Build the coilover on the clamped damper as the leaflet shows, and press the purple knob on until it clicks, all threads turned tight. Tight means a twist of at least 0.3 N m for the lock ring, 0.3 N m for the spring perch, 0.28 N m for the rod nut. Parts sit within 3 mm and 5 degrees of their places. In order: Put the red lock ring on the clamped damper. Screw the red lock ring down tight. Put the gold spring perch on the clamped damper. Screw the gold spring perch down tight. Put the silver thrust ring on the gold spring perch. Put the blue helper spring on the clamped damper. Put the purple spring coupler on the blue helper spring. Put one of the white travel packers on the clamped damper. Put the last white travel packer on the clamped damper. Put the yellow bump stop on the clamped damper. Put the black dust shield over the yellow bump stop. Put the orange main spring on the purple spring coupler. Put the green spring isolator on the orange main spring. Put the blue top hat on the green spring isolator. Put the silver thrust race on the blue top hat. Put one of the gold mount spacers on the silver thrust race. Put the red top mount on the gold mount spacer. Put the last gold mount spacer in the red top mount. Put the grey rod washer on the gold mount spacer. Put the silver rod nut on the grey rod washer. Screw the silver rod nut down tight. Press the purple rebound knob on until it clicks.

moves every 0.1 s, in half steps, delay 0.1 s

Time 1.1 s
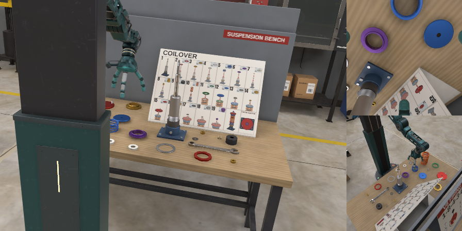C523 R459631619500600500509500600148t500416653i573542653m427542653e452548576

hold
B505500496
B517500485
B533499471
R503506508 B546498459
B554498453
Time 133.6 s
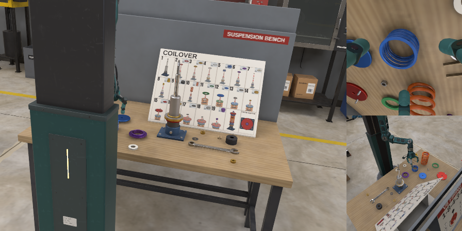C523 R443658604502597526411513457102t500441653i551530653m449529653e450595521

R495556510500498502500
R498548504
R500534502500500500500
R500520500
R500510498
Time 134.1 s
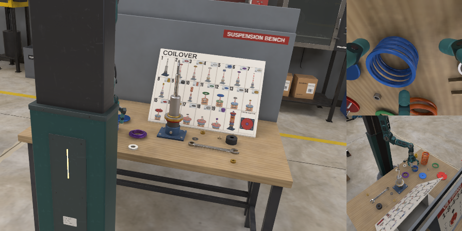C523 R442671606501597526411513456102t500441653i551530653m449529653e448595526

hold
hold
hold
R500500502t500506500i495497500m505497500
R500502502t500511500i490495500m510494500
Rt500511500i490494500m510494500
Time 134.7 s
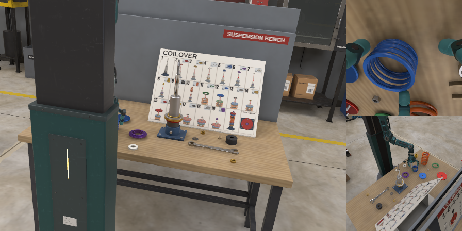C523 R442673606501597526411513456097t500444653i549528653m451528653e448595526

Rt500509500i490494500m510494500
Rt500499500m501500500
Rt500503499i497498499m505497499
Rt500508499i494497499m511494499
Rt500511498i491495498m515492498
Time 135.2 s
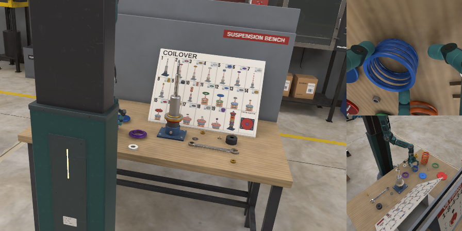C523 R442673606501597526411513456082t500448653i538522652m455526652e448595526

hold
Rt500513498i493496498m516491497
hold
R500492500
R500482500
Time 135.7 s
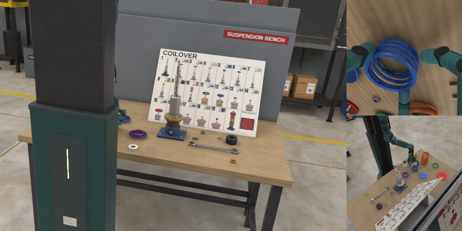C523 R442673606501597526411512456073t500450652i528516650m456525652e448595526

R503460506
R509440511500502500500
R522422526502508500500
R535410539502512500500
R546406546502512500500
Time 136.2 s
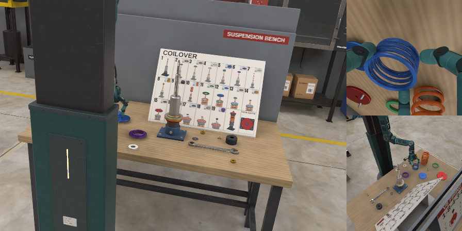C523 R445658610502596526409513459072t500450652i528516650m456525652e448595525

R554406547502514500500
R562404542502514498500
R565402534502514498500
R568402524502512500500
R571400515504512500500
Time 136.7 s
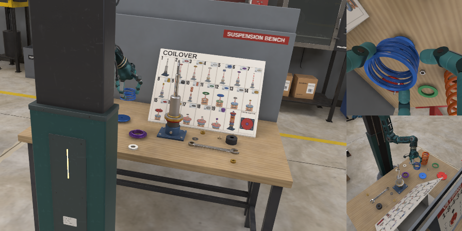C523 R461633621505596527405513471072t500450652i528516650m456525652e448594535

R574400507504510500500
R574402499502510498500
R573404489502508498500
R574404481502508498500
R573406471504506496500
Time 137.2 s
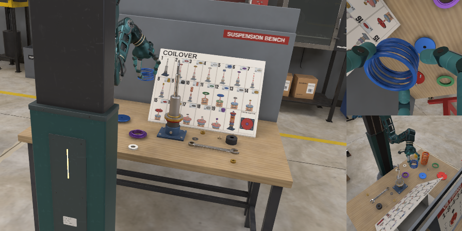C523 R481607621507595529403513480072t500450652i528516650m456525652e452592545

R572408462505506494500
R566410454503504494500
R565412450503504494500
R569422450501502494500
R570434456498502496500
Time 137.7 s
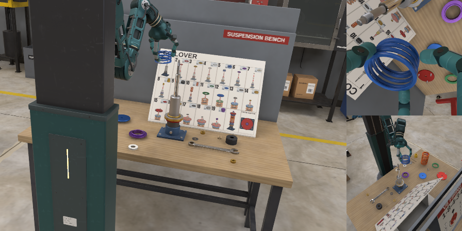C523 R499583610512594532403518484072t500450652i528516650m456525652e461588554

R570456476496502502500
R565478494495502506500
R546496502496502504500
R524502504498502502500
R508502503
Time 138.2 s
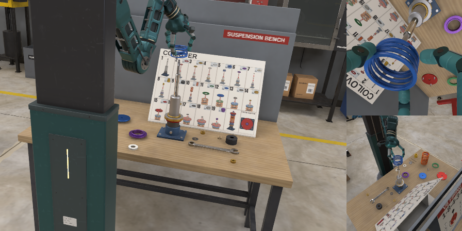C523 R514575605510595529402515485072t500450652i528516650m456525652e474582561

hold
hold
hold
R500508500
R500522502502502498500
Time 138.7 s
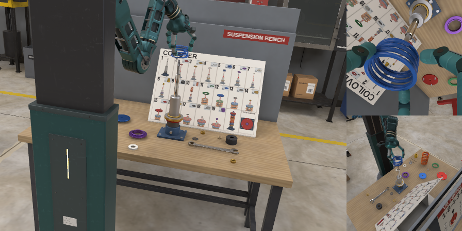C523 R516576606510595528402515485072t500450652i528516650m456525652e475582560

R500544500504502498500
R498566498
R498582498
R500592500
R500596500
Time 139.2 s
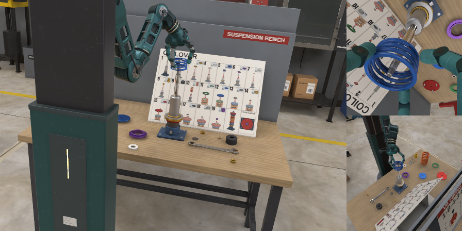C523 R516592606511595530402516486072t500450652i528516650m456525652e468588551

R500598500
R498596500
R498598498
R500596498
R500596498
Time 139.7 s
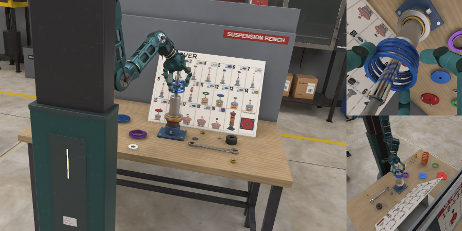C523 R515619606511595529402515486072t500450652i528516650m456525652e459593537

R500596500
R500594500
R500578500
R500562498
R500538500
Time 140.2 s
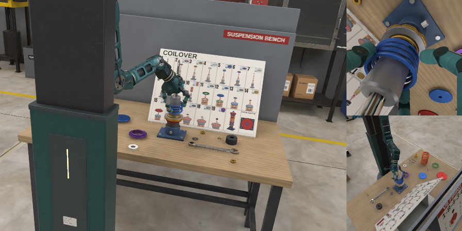C523 R516643606511595530402516486072t500450652i528516650m456525652e455594531

R500520500
R500506500
hold
hold
hold
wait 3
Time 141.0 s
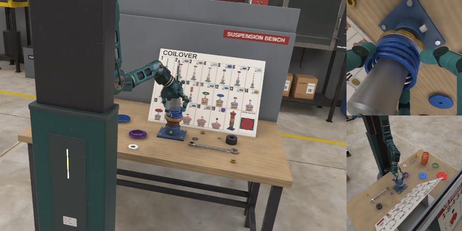C523 R516647606511595530402516486072t500450652i528516650m456525652e455594531

Rt500506499m508495499
Rt500499500m500500501
Ri501501500m499500500
Rt500499500i502501500m499501500
Rt500498500i503502500m499501499
Rt500498500i503502500m498501500
Rt500491500i513507502m493504500
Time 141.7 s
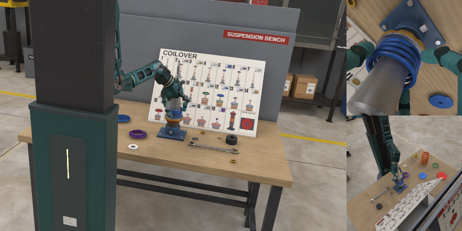C523 R516647606511595530402516486077t500447652i529517650m454527652e455594531

Rt500490500i520512502m491505500
Rt500494500i519511502m494503500
Rt500499500m499501500
hold
Ri502501500
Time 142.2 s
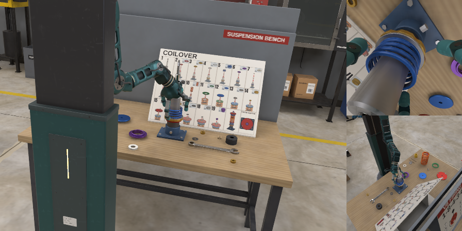C523 R516647606511595530402516486104t500439652i550529652m446531652e455594531

hold
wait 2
R497494490
R492486477
R484476458
R477470448t500501500m501499500
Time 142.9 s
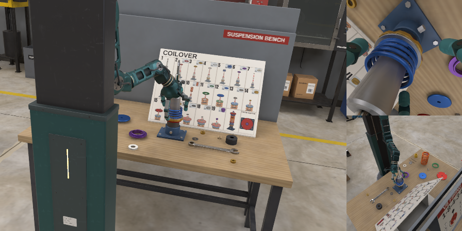C523 R515645604511595530402516486104t500439652i551530652m447531653e454595529

R465480449497502506500
R452498457491504511500
R436526476484506517500
R422548493482510520500
R409558506478512520500
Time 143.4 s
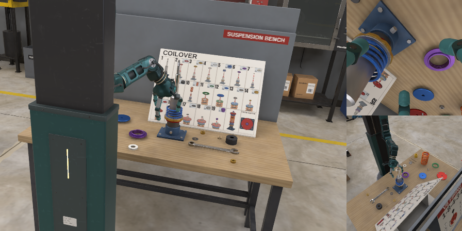C523 R504643592506597525401509489103t500440652i551530652m448530653e448595520

R403556511477514514500
R400548513477516506500
R409540510480516500500
R429530508484512499500
R453518504488508499500
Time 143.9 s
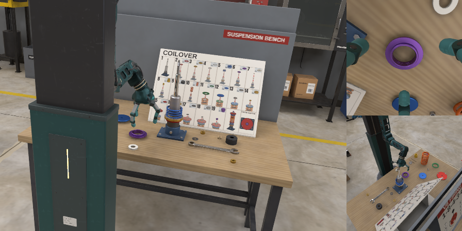C523 R478657593499600505400499502103t500440652i551530652m448530653e450595526

R476508502494504499500
hold
hold
hold
R500512500
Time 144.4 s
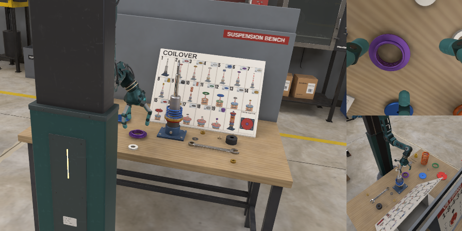C523 R472660593500600500400500506103t500440652i551530652m448530653e450595529

R500528502
R500544502
R500556500
R500556498
R500550500
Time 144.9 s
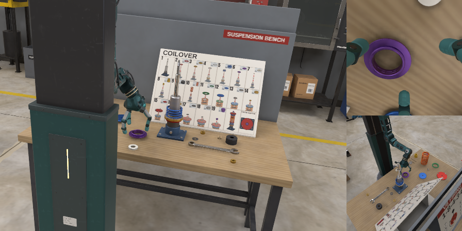C523 R472669594500600500400500506103t500440652i551530652m448530653e450594531

R500534500
R500520500
R500510500
hold
hold
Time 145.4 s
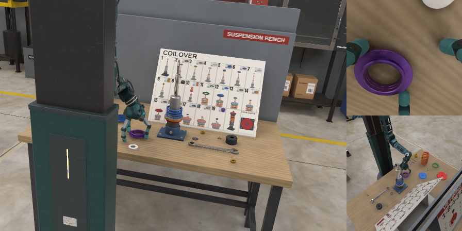C523 R472677594500600500400500506103t500440652i551530652m448530653e450594534

hold
Rt500505500i495497500m505497500
R500502500t500511500i490494500m510495500
Rt500511500i489494500m510494500
Rt500497500i489494500m499500500
Rt500499500i499499500m503498500
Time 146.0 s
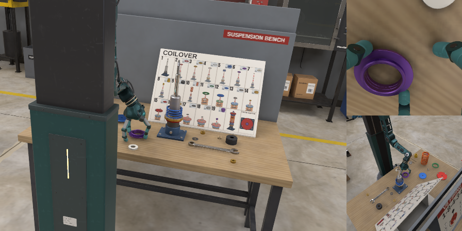C523 R472677594500600500400500506090t500445652i542524652m451528653e450594534

Rt500504500i496497500m509495500
Rt500511499i491495498m515491498
Rt500512499i490494498m515491498
Rt500515499i489494498m517490498
Rt500515499m517490498
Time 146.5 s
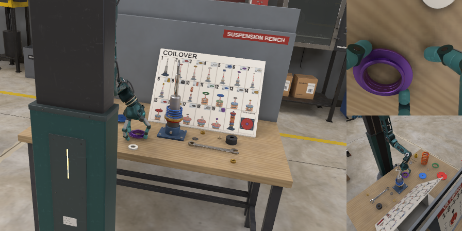C523 R472677594500600500400500506081t500444652i532518651m453527652e450594534

hold
R500492500t500514499
R500482500
R502460504
R507440515502498500500
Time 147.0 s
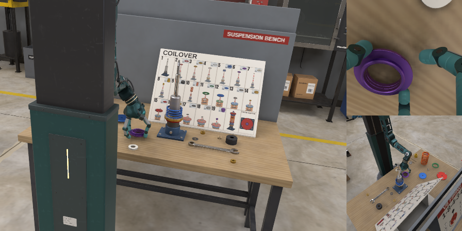C523 R472675594500600500400500506077t500445652i527516650m453527652e450594533

R513420531504498500500
R520408546506496503500
R525400557508496501500
R529398557510494501500m516489498
R533394553510494501500m516489498
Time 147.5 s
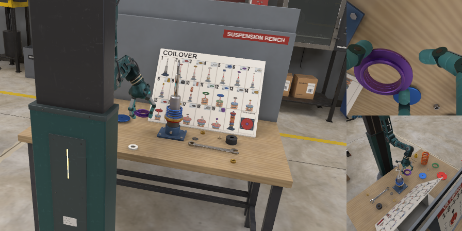C523 R477651604499600505400499503077t500445652i527516650m453527652e451594535

R534392545510494499500m516489498
R535388535510494497500m516489498
R535386529510492497500m516489498
R534384521510490497500m516488498
R535382513510490497500m516488498
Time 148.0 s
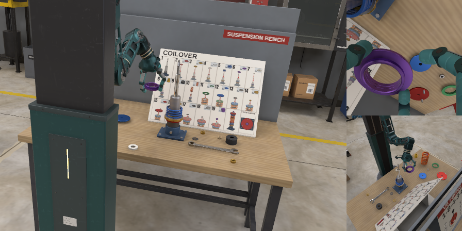C523 R486622615499599515400500496077t500445652i527516650m453527652e454592546

R534382503511490495500m516488498
R535384493511488493500m516488498
R538388483511488491500m516488498
R542398476509486491500m516488498
R557418467503482492500m516488498
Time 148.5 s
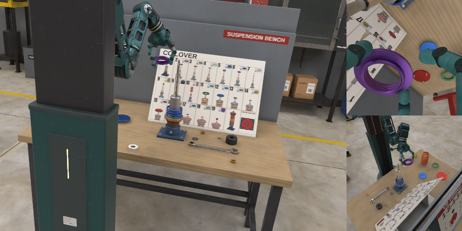C523 R496591614503597525401507485077t500445652i527516650m453527652e461587556

R574442461497480494500m516488498
R580468459494482495500m516488498
R576486463494484497500m516488498
R551498475494490497500m516487498
R525504486498494498500m516487498
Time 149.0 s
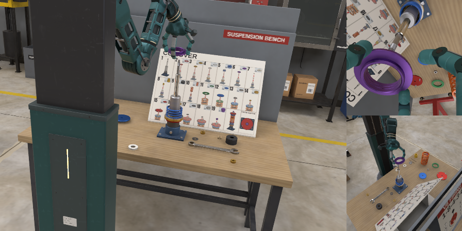C523 R515580604503597523405510469077t500445652i527516650m453527652e475582559

R507504495m516487498
R500502498m515487498
Rm515487498
Rm515487498
R500502500m515487498
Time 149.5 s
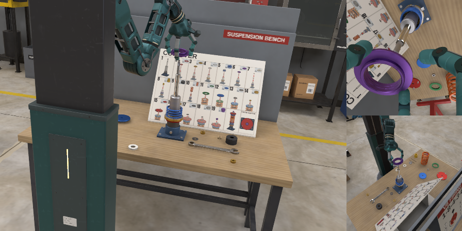C523 R516581603504597522406511468077t500445652i527516650m453527652e477583557

R500508500m515487498
R498520500m515487498
R498544500498502500500m515487498
R498568500m515487498
R498588498498500500500m515486498
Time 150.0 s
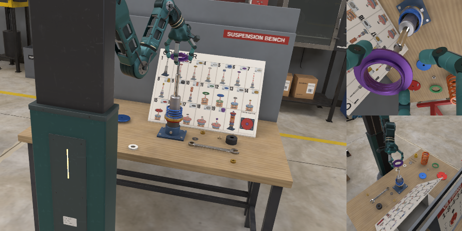C523 R516586603504598522406511468077t500445652i527516650m453527652e474585554

R500600498m515486498
R500604500m515486498
R500604500500500500500m515486498
R498600500498500500500m515486498
R500592500m515486498
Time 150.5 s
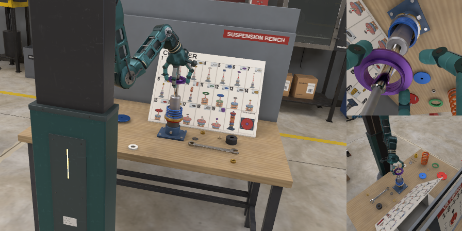C523 R516611603503598520406510468077t500445652i527516650m453527652e464592541

R500576500m515486498
R500558498m515486498
R500540498m515486498
R500532500m515486498
R500538500504500498500m514485498
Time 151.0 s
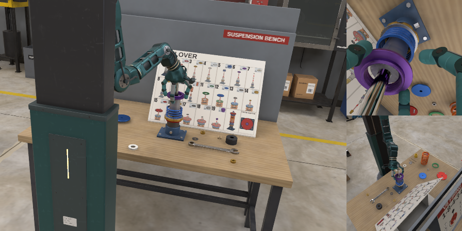C523 R516631603503598519406509468077t500445652i527516650m453527652e459593535

R498546500m514485498
R500554500502500498500t501514499m514485498
R500550500504500498500t501514499m514485498
R500536500t501513499m514485498
R500518500t501513499m514485498
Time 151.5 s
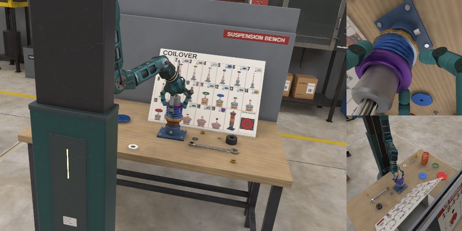C523 R516643603504597523406512468076t500445652i527516650m454527652e457594532

Rt501513499m514485498
Rt501513499m514485498
Rt501513499m514485498
R500502500t501513499m514485498
Rt501513499m515488498
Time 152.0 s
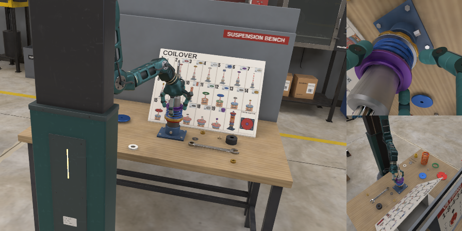C523 R516644603505597523406512468076t500445652i527516650m454527652e456594532

Rt501507501i506504502m509491500
Rt501494503i520512506m496498503
Rt500480502i536521504m481509502
Rt500473499i538522500m476514500
Ri525515497m481511498
Rt500489498i515509497m487507497
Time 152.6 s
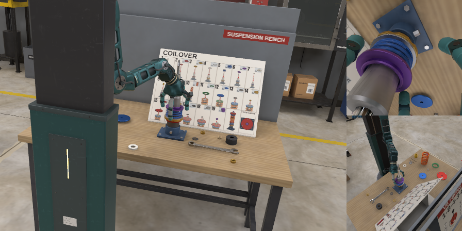C523 R516645603505597523406512468123t500428655i558533656m439535655e456594531

R500500500t500498500
Rt500499500
Rt500498500
Rt500498499
R499494492
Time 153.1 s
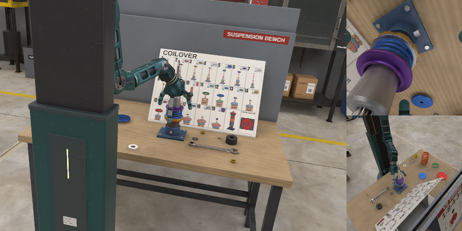C523 R516645603505597523406512468148t500417653i573542653m427542652e456594532

R496488480
R492478461
R487470449500500502500t500503500i498499500m502499500
R477476446497504506500t500509500i493496500m507496500
R464488453497506510500t500513500i490494500m511494500
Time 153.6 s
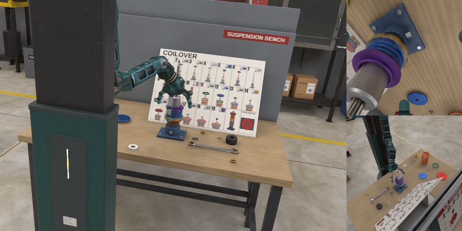C523 R514640595504597523406512468148t500416652i573542653m427542652e453595526

R445510467495512516500t500511500i491495499m510494500
R426532479492518523500t500508500i491495499m510494500
R413548484488526525500t500505500i491495500m510494500
R409554484486530525500t500504500i490494500m510494500
R410556476484536521500t500505500i489494500m510494500
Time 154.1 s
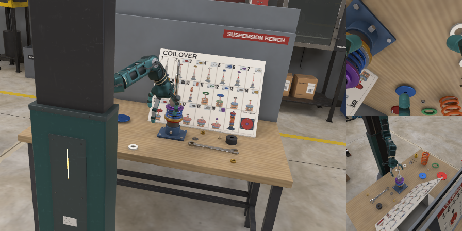C523 R498645587492598518402495482118t500432653i558534652m443533653e447595520

R413554466483540514500t500507500i490494500m510494500
R422552457481544506500t500508500i490494500m510494500
R436548450480544498500t500509500i489494500m510494500
R453540447483542490500t500509500i490494496m510494495
R466532451485538485500t500509500i490494492m510494490
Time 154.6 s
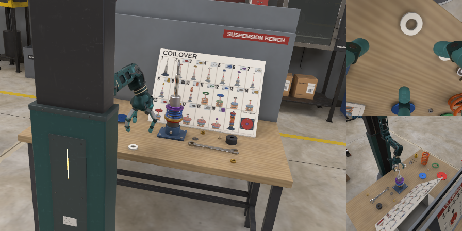C523 R476659576487599506403486521089t500442653i543525652m457525653e446594513

R480522460489530485500t500508500i492495491m506497493
R490514473493520487500t500510497m504498493
R497506486t500512492i497498495m502499496
Rt500512489
Rt500505498i497499498m503498499
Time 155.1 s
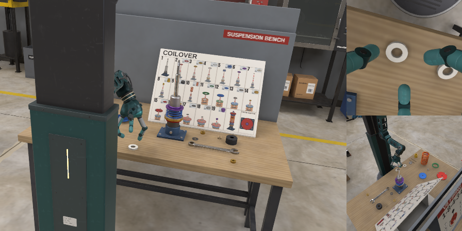C523 R471664567500600500410500543060t500457650i531518643m468518642e448594510

Rt500499500i500500499m500500499
R500500502500500500500t500501497
Rt500503498i497498498m503498498
R500506500t500502496i501500500m499500500
R500518500t500501498
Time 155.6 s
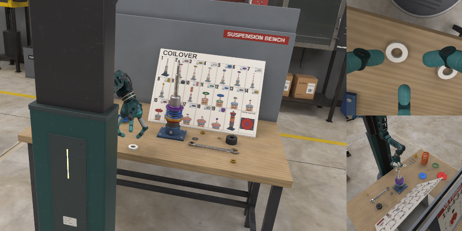C523 R471664567500600500410500543054t500464643i530517640m470517640e448594510

R500532500t500500498
R500546500
R500554500
R500552500
R500540500
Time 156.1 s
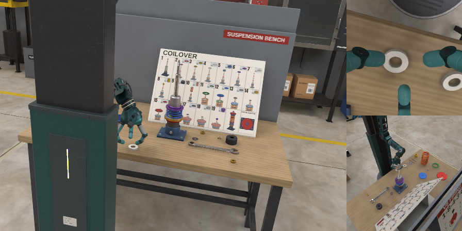C523 R471674567500600500410500543054t500464641i530518640m469518640e448594513

R500526500
R500514498
R500506498
hold
hold
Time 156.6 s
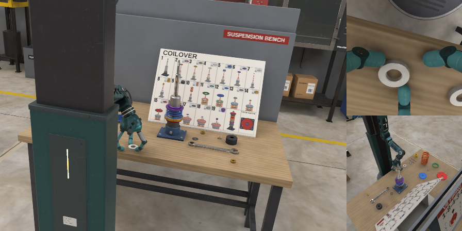C523 R472680567500600500410500543054t500465640i530518640m469518640e448595515

R500506500t500506496i496498496m505497496
R500512502t500511496i491495496m509495496
Rt500502499i498499499m502499499
R498506500t500501500i498499500m503498500
Rt500501500i498499500m505497500
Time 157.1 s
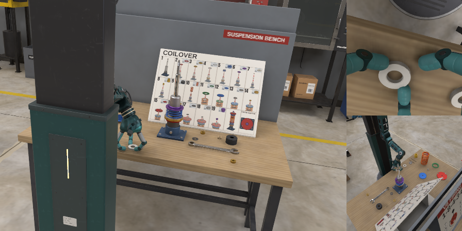C523 R472681567500600500410500543044t500470637i525515638m472516638e448595516

Rm505497499
Rt500505497i496498496m506496496
Rt500507497i496498496m507496496
hold
hold
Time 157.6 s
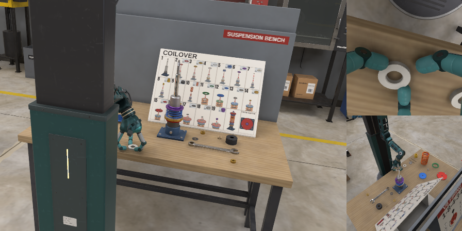C523 R471682567500600500410500543041t500469636i522512635m474515636e448595516

R500494500
R500484500
R501466506
R503450514500498502500
R507436533501494506500
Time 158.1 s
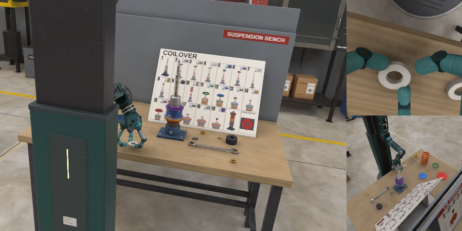C523 R472677568500600500410500543040t500470637i520512633m473515636e448595515

R513426553503490508500
R522420568505488509500
R529418575507486509500
R533414573507482509500
R538410566507480509500
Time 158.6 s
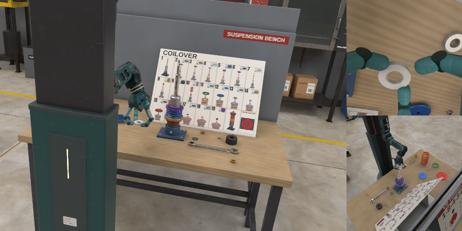C523 R477656584492600504406491533040t500470637i520512633m473515636e449595521

R543408556508480505500
R548404549508480503500
R550402541506478501500
R553402533506478499500
R556400523507478495500
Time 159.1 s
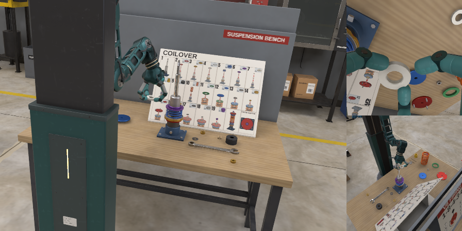C523 R489631597487599508402486513040t500470637i520512633m473515636e455594536

R557400513507476493500
R558398505505476488500
R558400497503476486500
R557402491501476484500
R557404487499474484500
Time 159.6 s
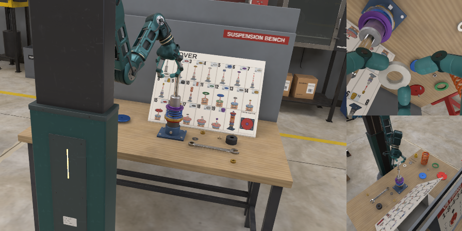C523 R504603599494599511401495491040t500470637i520512633m473515636e464590548

R552414501495472486500
R547428518491470489500
R533454539486470497500
R522476550486472501500
R510492541490482501500
